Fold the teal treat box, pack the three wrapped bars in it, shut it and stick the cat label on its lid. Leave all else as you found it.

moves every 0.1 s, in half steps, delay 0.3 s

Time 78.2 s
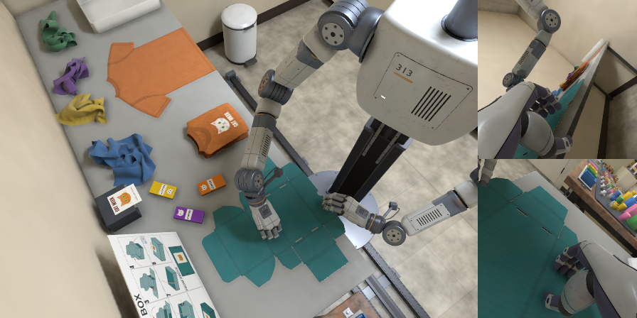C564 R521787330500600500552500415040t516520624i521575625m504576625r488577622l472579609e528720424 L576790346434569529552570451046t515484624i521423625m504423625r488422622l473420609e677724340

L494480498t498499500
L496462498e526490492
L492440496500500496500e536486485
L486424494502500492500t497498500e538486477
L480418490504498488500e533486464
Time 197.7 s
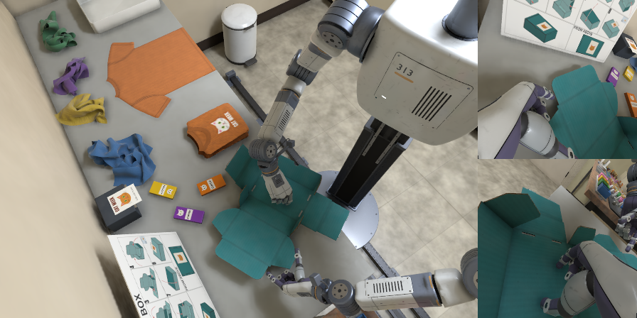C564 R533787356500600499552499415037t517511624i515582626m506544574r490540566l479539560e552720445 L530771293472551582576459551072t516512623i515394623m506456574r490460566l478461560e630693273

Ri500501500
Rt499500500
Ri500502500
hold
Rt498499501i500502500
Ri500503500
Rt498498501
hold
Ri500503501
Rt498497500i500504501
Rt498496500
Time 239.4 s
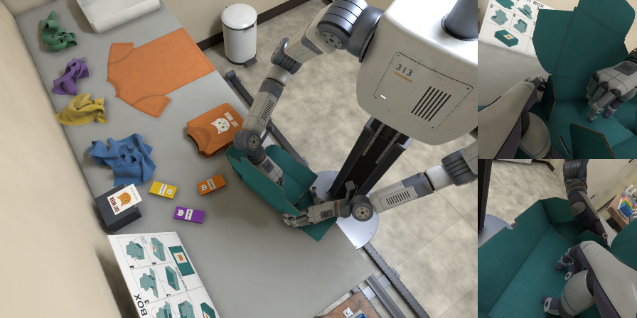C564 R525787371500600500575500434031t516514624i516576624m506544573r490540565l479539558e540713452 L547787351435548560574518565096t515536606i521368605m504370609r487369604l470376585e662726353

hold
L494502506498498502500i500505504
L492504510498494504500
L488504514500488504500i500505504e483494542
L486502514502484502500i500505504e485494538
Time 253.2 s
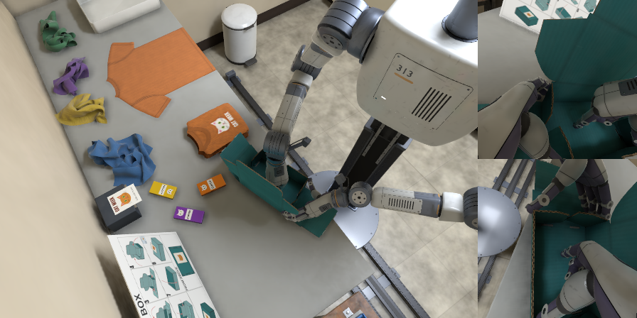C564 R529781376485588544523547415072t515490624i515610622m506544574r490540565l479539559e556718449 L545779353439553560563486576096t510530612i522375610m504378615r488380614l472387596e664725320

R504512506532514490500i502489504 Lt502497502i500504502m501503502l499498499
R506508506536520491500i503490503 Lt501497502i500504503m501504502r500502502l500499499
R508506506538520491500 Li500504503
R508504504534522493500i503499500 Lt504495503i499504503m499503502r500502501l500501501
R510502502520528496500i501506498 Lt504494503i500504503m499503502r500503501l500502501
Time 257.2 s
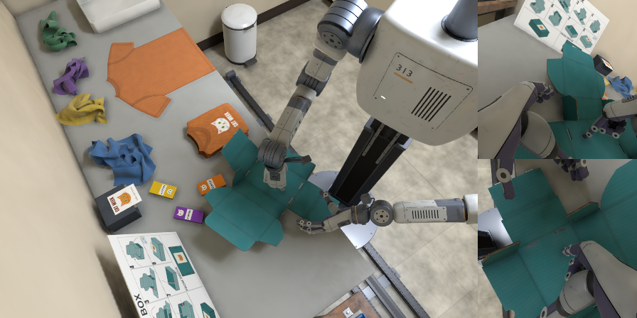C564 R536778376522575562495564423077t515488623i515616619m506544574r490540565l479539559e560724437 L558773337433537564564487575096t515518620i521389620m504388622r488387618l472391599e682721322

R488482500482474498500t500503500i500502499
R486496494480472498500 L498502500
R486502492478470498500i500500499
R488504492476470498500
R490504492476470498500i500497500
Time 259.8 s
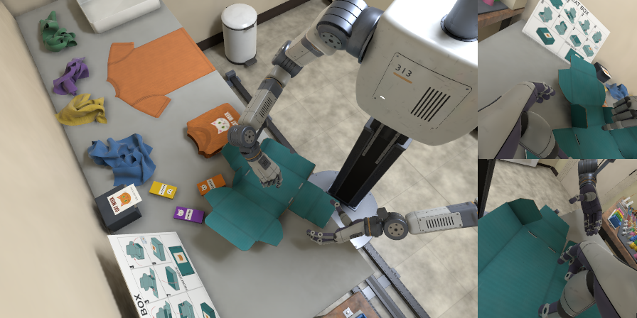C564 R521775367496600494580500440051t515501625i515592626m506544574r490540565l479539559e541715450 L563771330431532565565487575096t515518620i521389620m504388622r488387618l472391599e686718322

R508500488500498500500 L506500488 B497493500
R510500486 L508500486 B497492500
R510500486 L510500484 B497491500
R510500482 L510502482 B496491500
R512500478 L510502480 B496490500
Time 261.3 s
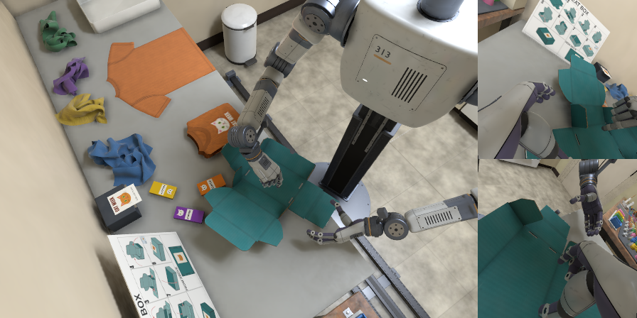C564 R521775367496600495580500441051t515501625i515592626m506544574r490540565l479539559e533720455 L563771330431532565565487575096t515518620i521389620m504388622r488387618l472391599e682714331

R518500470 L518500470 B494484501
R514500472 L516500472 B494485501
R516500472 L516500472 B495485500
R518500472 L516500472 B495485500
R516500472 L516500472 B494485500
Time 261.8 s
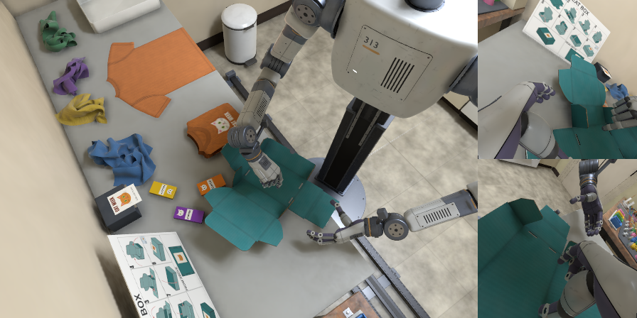C564 R521775367496600495581500441051t515501625i515592626m506544574r490540565l479539559e530723456 L564771330431533565565487575096t515518620i521389620m504388622r488387618l472391599e680712336

R516500474 L516500474 B495486500
R514500478 L514500476 B495487500
R512500476 L512500476 B495488500
R514500478e512506480 L514500478 B496488500
R512500480 L512500480 B496489500
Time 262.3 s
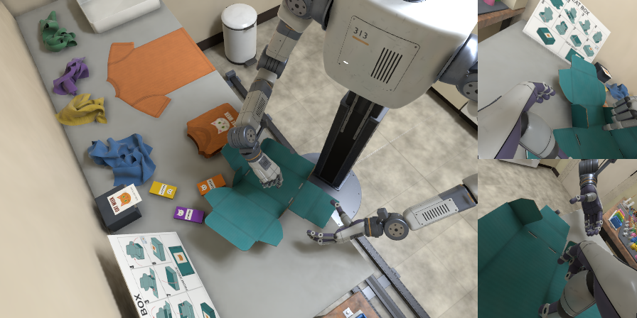C564 R521775367496600495581500441051t515501625i515592626m506544574r490540565l479539559e527725458 L564771330431532565565487575096t515518620i521389620m504388622r488387618l472391599e677710341

R510500482 L510500482 B497490500
R508500484 L510500484 B497491500
R508500486 L508500486 B497493500
R508500488 L508500488 B498494500
R508500490 L506500490 B498495500
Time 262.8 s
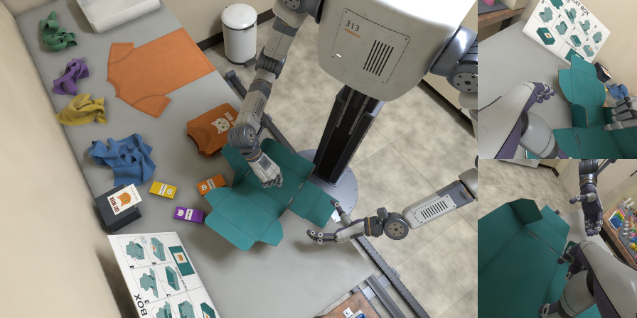C564 R521775367496600494581500441051t515501625i515592626m506544574r490540565l479539559e525726458 L563771330431532565565487575096t515518620i521389620m504388622r488387618l472391599e674709345

R506500492 L504500492 B498496500
R502500494 L502500494 B499497500
R500500496
hold
hold
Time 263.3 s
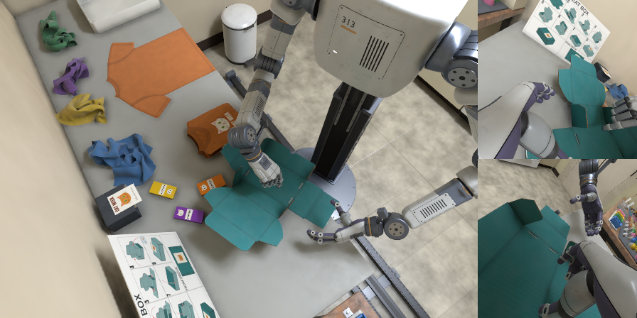C564 R521775367496600494581500441051t515501625i515592626m506544574r490540565l479539559e524726458 L564771330431532565565487575096t515518620i521389620m504388622r488387618l472391599e673708347

hold
hold
hold
Le500504508
Le496514526
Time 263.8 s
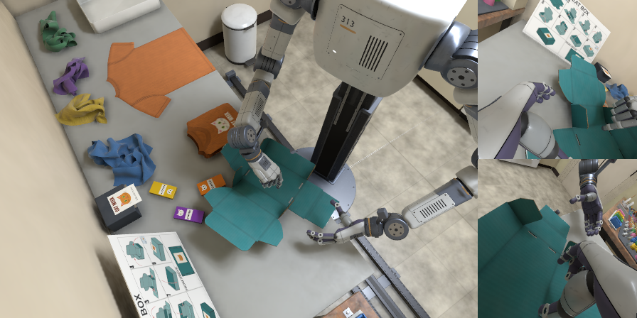C564 R521775367496600494581500441051t515501625i515592626m506544574r490540565l479539559e524726458 L564771330431532565565487575096t515518620i521389620m504388622r488387618l472391599e673708347

Le493522542
Le489526550
Le485526554
Le479528556
Le473528558
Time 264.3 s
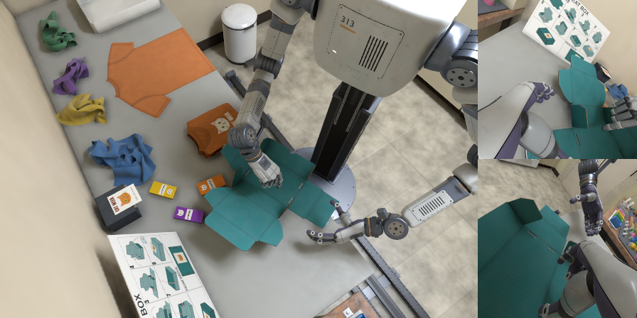C564 R521775367496600494581500441051t515501625i515592626m506544574r490540565l479539559e524726458 L564771330431532565565487575096t515518620i521389620m504388622r488387618l472391599e671712355

Le467528560
Le461528559
Le461524553
L500500500
hold
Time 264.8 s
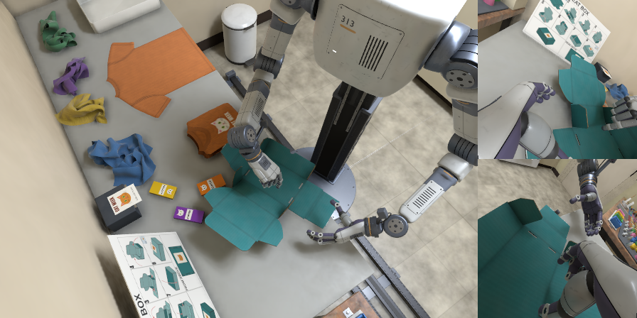C564 R521775367496600494581500441051t515501625i515592626m506544574r490540565l479539559e524726458 L564771330431532565565487575096t515518620i521389620m504388622r488387618l472391599e664720370

hold
hold
R490534488
R478566480
R480562480
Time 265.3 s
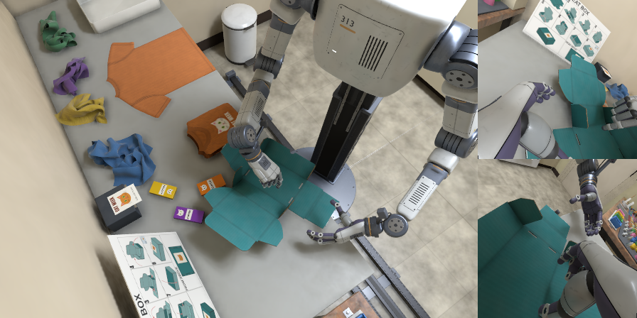C564 R521775367496600494581500441051t515501625i515592626m506544574r490540565l479539559e524726458 L564771330431532565565487575096t515518620i521389620m504388622r488387618l472391599e661721374

R488540484
R492526486
R492516488e488498488
R492510490500502502500e482496494
R490510488500506500500t498501500e484496498
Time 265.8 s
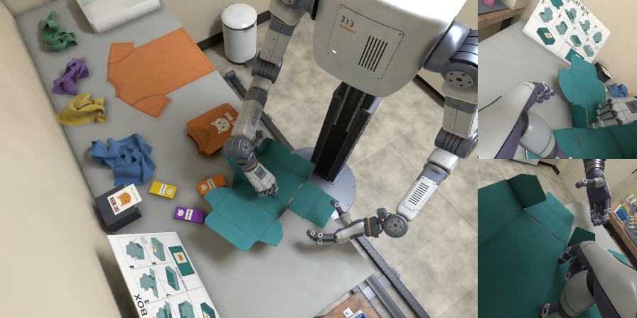C564 R517787363496600495581500441051t515501625i515592626m506544574r490540565l479539559e522726452 L563771330431532565565487575096t515518620i521389620m504388622r488387618l472391599e661721373

R488510486500510500500
R488510484500512500500t497502500
R490510482500512500500t496502500i499501500
R490510480500514500500e494500492
R490510480500516500500t496503500e488498494
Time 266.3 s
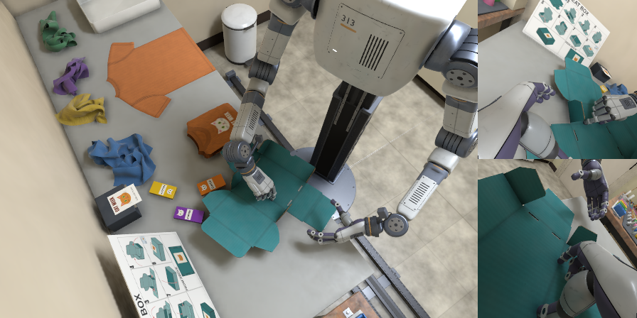C564 R516787359496600494578500437053t517500624i515592626m506544574r490540565l479539559e520726450 L564771330431532565565487575096t515518620i521389620m504388622r488387618l472391599e661721373

R488510480500516500500e492498494
R490508478500514500500t497504500e500500490
R492508478500514502500e504502488
R494508482500514500500t498504500e502500490
R494508486500512500500t499504500i500499499e496498494
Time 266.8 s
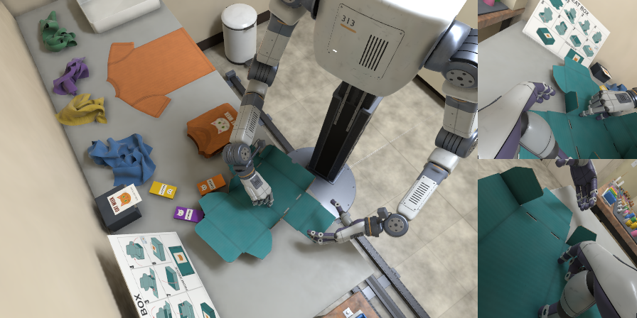C564 R513787354495600495569499427054t515500624i515593626m506544574r490540565l479539559e518726448 L564771330431532565565487575096t515518620i521389620m504388622r488387618l472391599e661721373

R494508488502510500500e492498496
R494508490502508500500t501505501e490498498
R498500496
R502486502500502500500t502510501i500490501
R512462508t502512500i500484501
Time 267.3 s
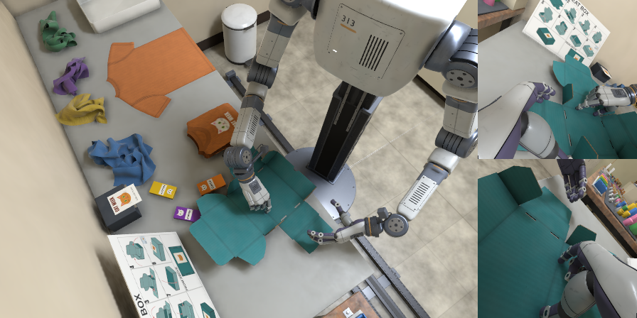C564 R512788350495600496561500420053t513500624i515593624m506544574r490540565l479539559e517725446 L564771330431532565565487575096t515518620i521389620m504388622r488387618l472391599e661721373

R520438514t501510500i500486501
R524426518t501509500i500495500
R526426524t500509500i500495500
R525448546502500498500t500507500i500495500
R523474572t500503500i500495500 L496500498500500498500
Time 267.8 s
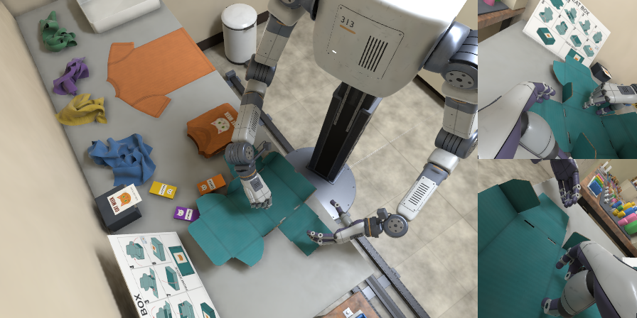C564 R515778351494600496559500420032t515514625i515578626m506544574r490540565l479539559e517725451 L564771330431532565565487575096t515518620i521389620m504388622r488387618l472391599e661721373

R523484584502500496500e515490580 L482500492500498490500
R525484588504500496500t501508498i501491498m500500499r500500499l500500499e517486580 L466498483500496484500
R525486586504500496500t500504499i500496499m499500500r499500500l500499500e513480582 L460496477498496480500
R523486584504500496500t500499500i500501500m500500501r500500501e511474582 L458496477498496478500
R523486584504500494500i499504501m500500501r500500501e511468582 L458498477498494478500e482502468
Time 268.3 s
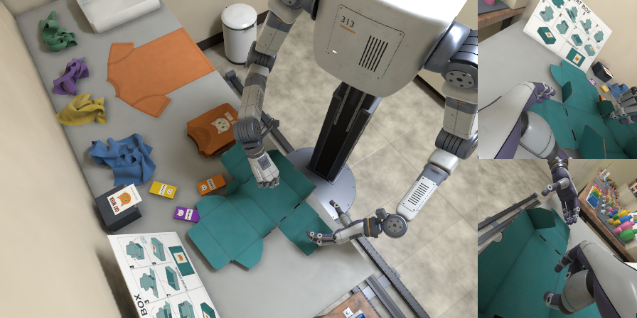C564 R521767368496600497559500419022t515521625i515572625m506543574r490540565l479539559e520723469 L561771329432535564563483576096t515518620i521389620m504388622r488387618l472391599e660721370

R523486580e509466576 L462496479498494482500e478504474
R515492550t500499500e505478548 L476496488500496488500
R506496518e502492514
R500500500 L500502498
L500502498
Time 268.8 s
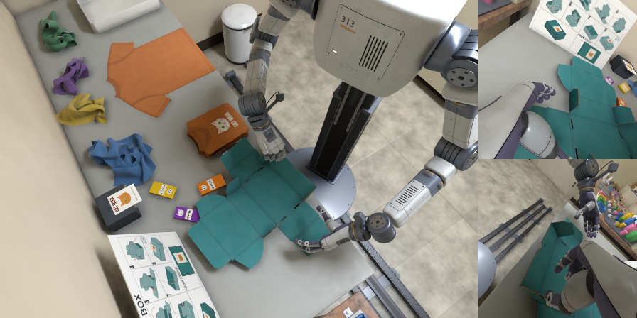C564 R528763390499600499559500419020t515522624i515571625m506543574r490540566l478539559e522715489 L551771323437548561556473578096t515518620i521389620m504388622r488387618l472391599e657722362

hold
hold
R482510500500492498500t500502500i500497500
R468520500500488498500t500508499i501492499m500500498r500501498l501501499
R472524500500492500500t500504500i500495500m500501500r500501500l501500500
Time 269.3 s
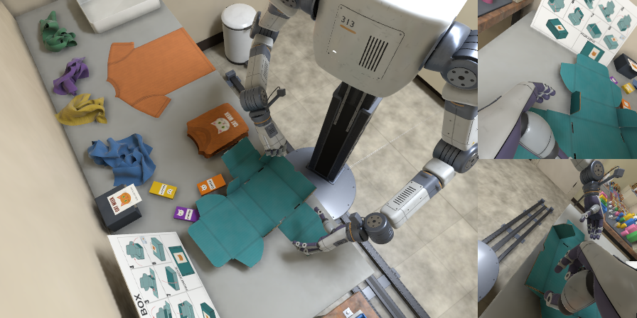C564 R528763391500600500559500419020t515522624i515571625m506543574r490540566l478539559e522715489 L550771322437548561556473578096t515518620i521389620m504388622r488387618l472391599e657722362

R490526500t500503500i500496500m500500501r500500501l500500501
R502526500t500502501i500498501m500500501l500500501
R504524500i500498500
Rt500503499i500495499
Rt500502500i500499500
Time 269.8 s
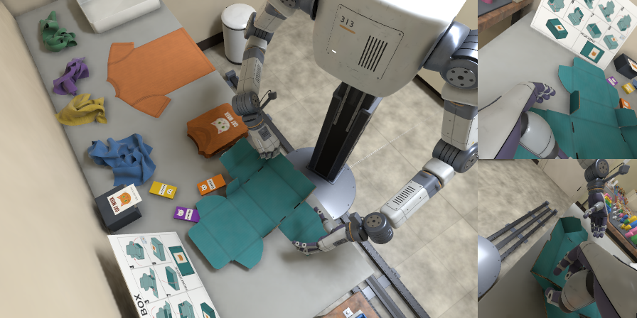C564 R523769391500600500564500423012t515527624i515565625m506544574r490540566l479539559e518715487 L550771322437548561556472578096t515518620i521389620m504388622r488387618l472391599e657722362

R498502500
Rt499503500i500496500
Rt499504500
Rt500505500i500494500
Rt500504500i500495500
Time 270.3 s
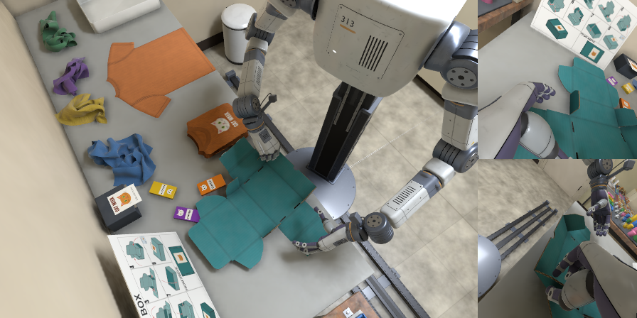C564 R523771391500600499564500423008t515531624i516563626m506544574r490540566l479539560e518715487 L550771322437548561556473578096t515518620i521389620m504388622r488387618l472391599e657722362

Rt500504500i500495500
Rt500504500i501494500
Rt500505500
Rt500501499i500498499
Rt501508497i502491497m500500499r500500498l500500499
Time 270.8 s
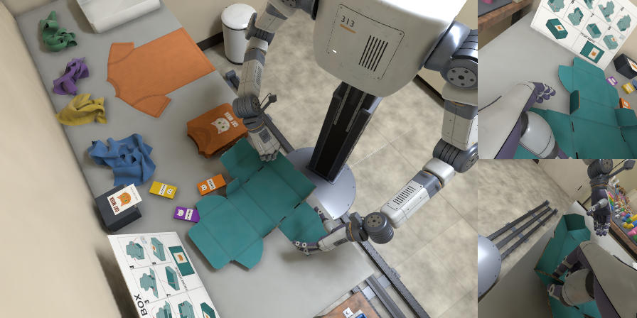C564 R523771391500600499564500423000t515537624i516554626m506544574r490540566l479539560e518715487 L550771322437548561556473578096t515518620i521389620m504388622r488387618l472391599e657722362

Rt502515494i503484493m500500497r500500497l500500497
Rt502520492i503481491l501500497
Ri503482491m500500497r500500497
Ri502482492m500500497r500500497l501501497
Rm500500497r500500497
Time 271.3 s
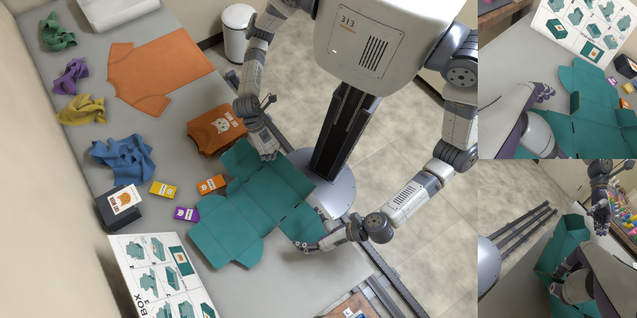C564 R523771391500600499564500423000t515538624i518551625m506544572r490540564l479539558e518715487 L550771322437548561556473578096t515518620i521389620m504388622r488387618l472391599e657722362

Rm500500497r500500497l500500498
Rt503519493m500500497r500500497l500500498
hold
Rm500500497r499501498l500501498
hold
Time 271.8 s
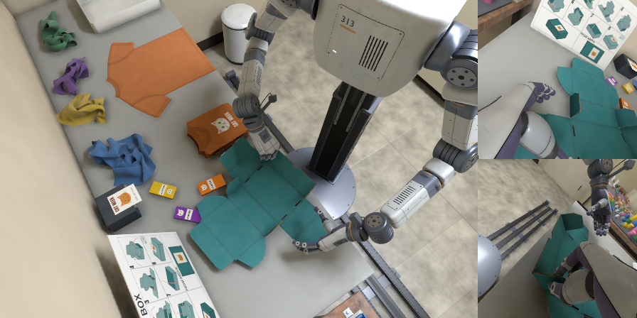C564 R523771391500600499564500423000t514539624i517551625m506544568r491540560l479540554e518715487 L550771322437548561556473578096t515518620i521389620m504388622r488387618l472391599e657722362

hold
R502504500m500501498r500501499l500501499
R502512502
R504518504
R504520504t504518493r500501499
